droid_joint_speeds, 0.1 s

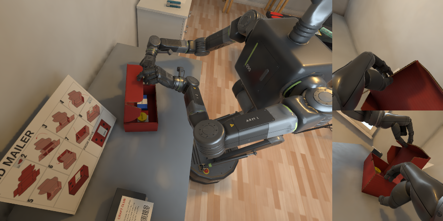R joints 24 35 -10 83 106 -72 -76, 486 -205 830, 18 57 -80, 24 77 59, 47, tips 15 16 125, 24 77 125, 7 78 125, -10 40 66, -21 39 60. L joints 74 7 -105 99 -38 -97 102, 532 -77 983, 94 -6 -34, -34 2 -94, 1, tips 15 -39 124, 21 -55 126, 3 -56 126, -10 -43 56, -22 -42 51. Torso joints 267. Base. Camera 554 431 1503, -17 -54 -83, -98 15 10

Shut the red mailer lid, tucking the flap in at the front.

[0.00, 0.00, 0.00, 0.00, 0.00, 0.00, 0.00, 0.67, 0.000, 0.000, 0.000, 0.000, 0.000, 0.000, 0.000, 0.000, 0.000, 0.000, 0.000, 0.000, 0.000, 0.000, 0.000, 0.00, 0.00, 0.00, 0.00, 0.00, 0.00, 0.00, 0.97, -0.005, 0.010, 0.004, 0.000, 0.000, 0.000, 0.009, -0.013, 0.001, 0.000, 0.000, 0.000, 0.000, 0.000, 0.000, 0.000, 0.000, 0.000, 0.00]
